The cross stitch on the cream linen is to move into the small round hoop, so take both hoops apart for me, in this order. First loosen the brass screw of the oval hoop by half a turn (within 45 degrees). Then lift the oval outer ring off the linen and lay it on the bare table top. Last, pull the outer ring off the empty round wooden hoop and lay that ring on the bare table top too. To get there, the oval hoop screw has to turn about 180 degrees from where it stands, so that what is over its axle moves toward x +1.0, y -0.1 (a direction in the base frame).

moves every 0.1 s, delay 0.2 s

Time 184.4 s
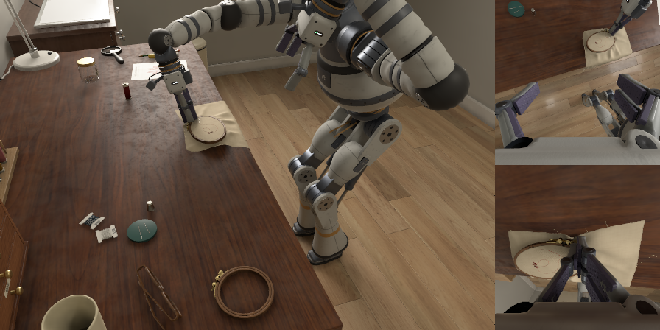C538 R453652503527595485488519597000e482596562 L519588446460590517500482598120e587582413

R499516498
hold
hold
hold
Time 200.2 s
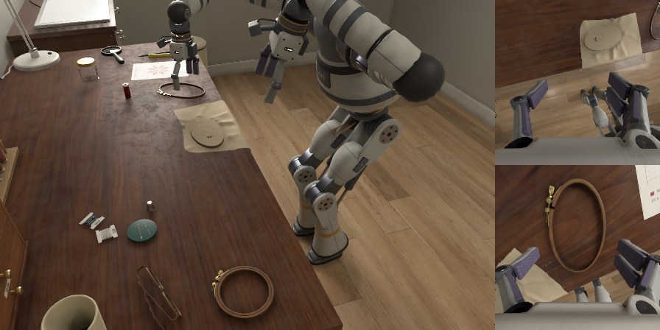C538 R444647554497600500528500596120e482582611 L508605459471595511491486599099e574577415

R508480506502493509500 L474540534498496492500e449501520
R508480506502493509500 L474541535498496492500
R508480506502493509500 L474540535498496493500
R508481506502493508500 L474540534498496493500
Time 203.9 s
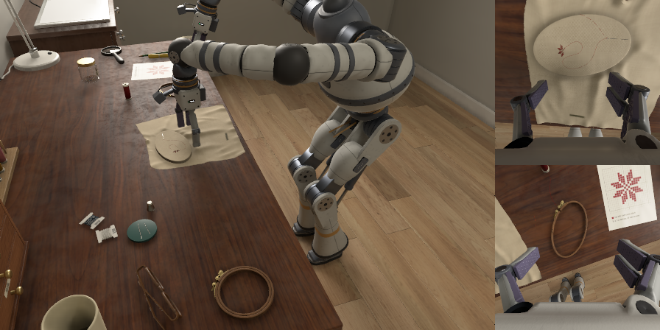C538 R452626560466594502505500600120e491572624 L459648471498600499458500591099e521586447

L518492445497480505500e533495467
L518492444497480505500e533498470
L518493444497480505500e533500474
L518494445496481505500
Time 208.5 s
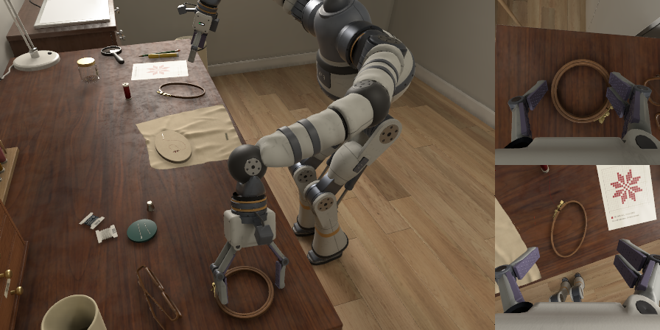C538 R453626561466594502505500600120e491572624 L500653355504587451406487470099e556593417

L499511498503501492500
L499511499502500491500
L499510499502500490505
L500511499503500489500
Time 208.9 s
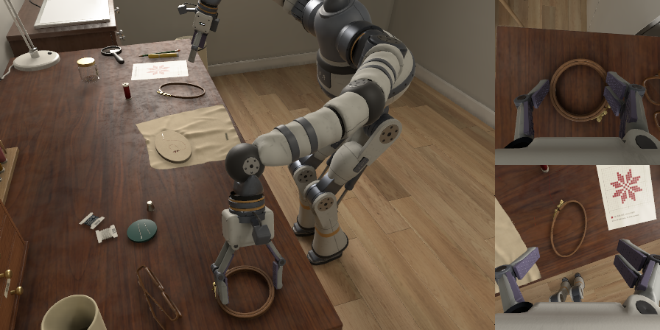C538 R453626561466594502505500600120e491572624 L500653355505588453405490470093e553593418

L500512499503500489500
L500514500
L502514500499500498500
L503514501497500504500
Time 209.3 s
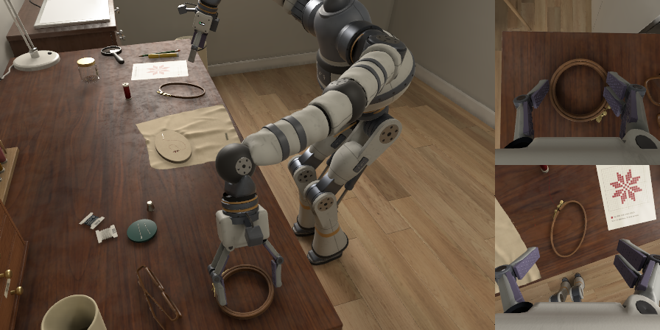C538 R453626561466594502505500600120e491572624 L499652354511589456405497470094e545595422

L504513501499500503500
hold
L501511500
hold
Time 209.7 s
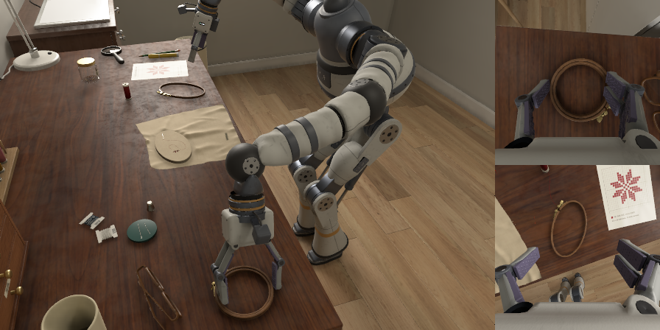C538 R453626561466594502505500600120e491572624 L500653355504588452405488470092e554593417

hold
L501504500500500498528
L500499500500500499500
L499498499
L498498500501501497500
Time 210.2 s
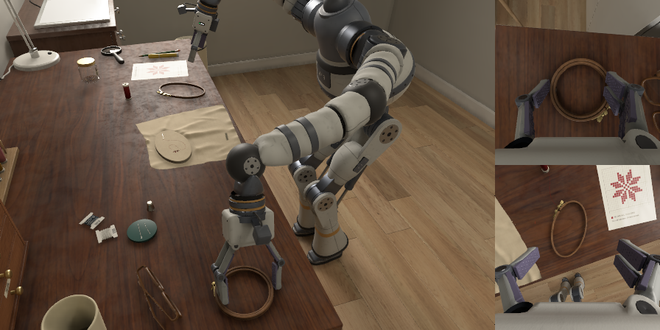C538 R453626560466594502505500600120e491572624 L500653355503588453406487470091e555593417

L497499500501502496500
L496500499500502496500
L496502499500501496500
L497502499500501497500
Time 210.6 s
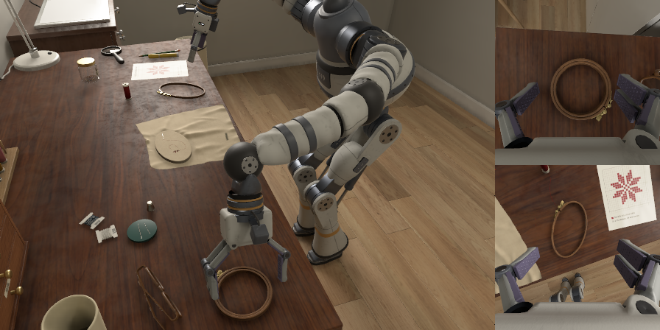C538 R453626560466594502505500600120e491572624 L499652355505588453405490471120e552593418

L497506499500501498500
L499509500500501499500
L499508500
hold
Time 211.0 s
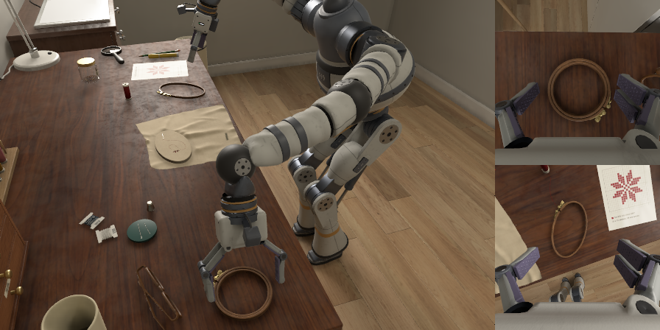C538 R452626560466594502505500600120e491572624 L498653354508588453404494472120e547594420

hold
hold
L501500500500500500483
hold
hold
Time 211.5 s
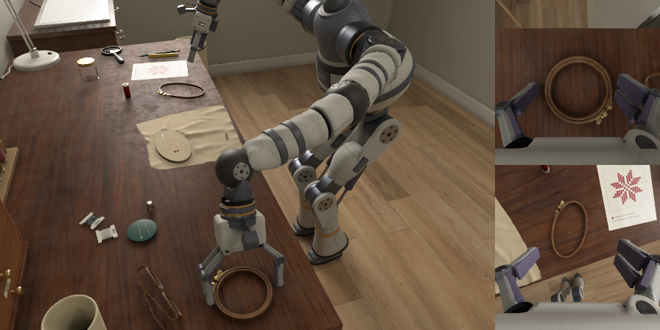C538 R452626560466594502505500600120e491572624 L497655354508588453404494473120e547595421

hold
hold
hold
L500499500
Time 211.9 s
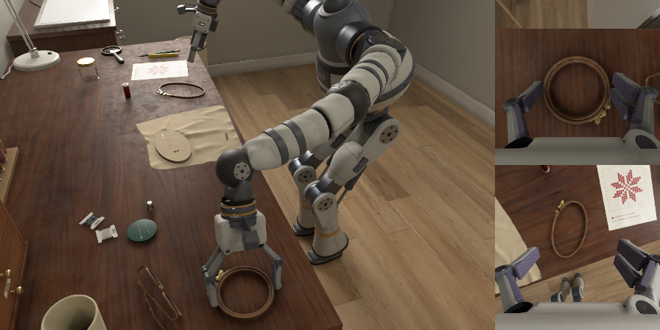C538 R452626560466594502505500600120e491572624 L498655354508588453404494473108e547595421

L500496500500500500494
L500494500
L500493500
L500494500
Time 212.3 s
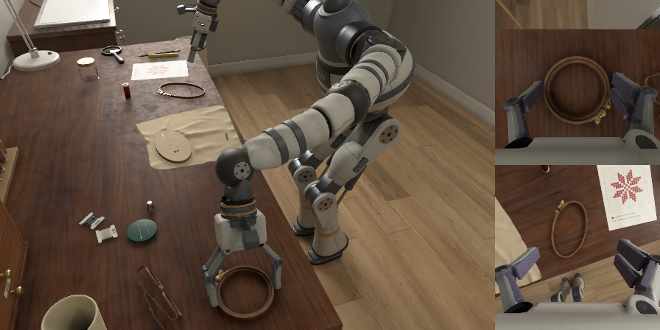C538 R452626560466594502505500600120e491572624 L498654354508588453404494473108e547595420

hold
hold
hold
L496485515500506500500
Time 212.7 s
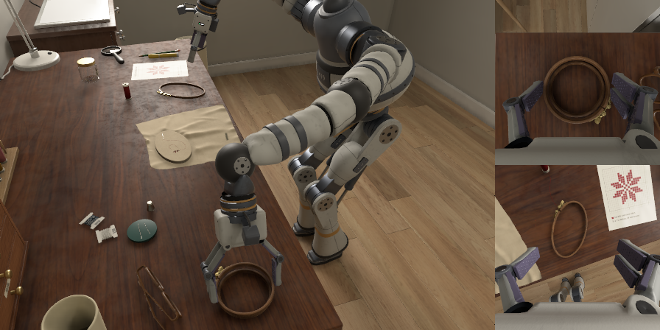C538 R452626560466594502505500600120e491572624 L498652354508588453404494473108e548593420

L492472531500512500500
L491476542501517500500e533482487
L491490545501519499500e528493491
L490499546501520499500e521497493
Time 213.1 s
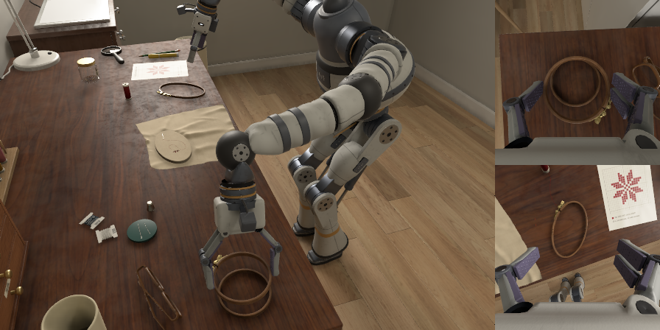C538 R452626560466594502505500600120e491572624 L496646360503588452402494481108e554588418

L489501547501521499500e517499495
L489503547501521500500
L490508546501520500500
L492518538501516500500
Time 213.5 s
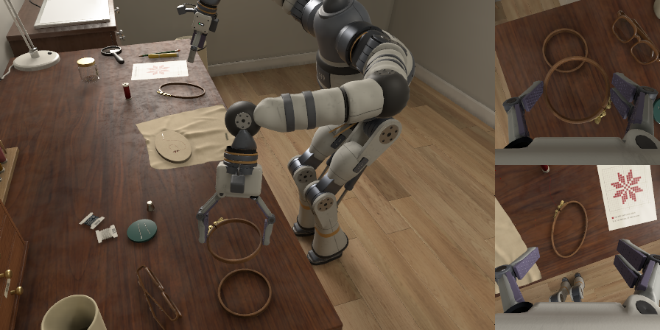C538 R452626560466594502505500600120e491572624 L492644378491588453401494508108e563586415

L494527527502511499500
L496527515502506500500
L498520508501503500500
L500510503
